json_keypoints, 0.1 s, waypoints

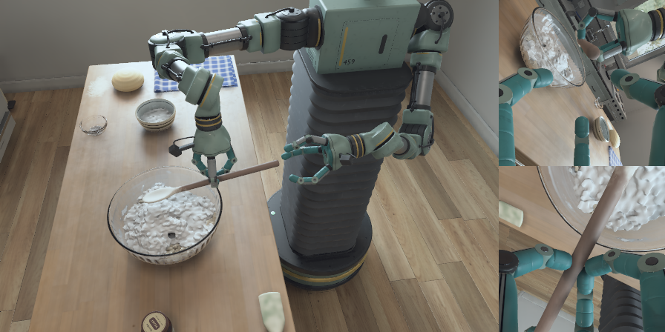R 458 -483 1143, 24 3 -97, -96 13 -23, 10, tips 0 -20 133, 9 7 130, -4 7 132. L 438 -295 1163, 4 -99 -12, 1 -12 99, 70, tips 0 43 147, 37 -21 147, -37 -21 147. Camera 1132 -502 1891, -68 10 -72, 14 99 0
{"right": {"points": [429.5, -487.2, 1259.6, 472.5, -485.1, 1146.5, 443.1, -481.0, 1139.5], "thumb": [0.0, -19.8, 132.6], "index": [9.4, 7.2, 129.9], "middle": [-4.3, 6.7, 131.5]}, "left": {"points": [433.0, -175.9, 1177.7, 438.3, -300.3, 1207.5, 437.6, -289.5, 1118.6], "thumb": [0.0, 42.6, 146.6], "index": [37.2, -21.4, 146.8], "middle": [-37.2, -21.3, 146.9]}}

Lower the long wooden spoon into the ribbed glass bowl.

{"right": {"points": [412.0, -501.1, 1249.5, 451.8, -495.9, 1136.0, 432.5, -495.9, 1131.0], "thumb": [0.0, -12.2, 128.5], "index": [7.4, 3.3, 127.7], "middle": [0.7, -1.5, 125.9]}, "left": {"points": [433.6, -175.4, 1177.5, 438.1, -299.8, 1207.7, 438.5, -289.0, 1118.4], "thumb": [0.0, 42.7, 147.2], "index": [37.5, -21.6, 146.9], "middle": [-37.5, -21.5, 146.9]}}
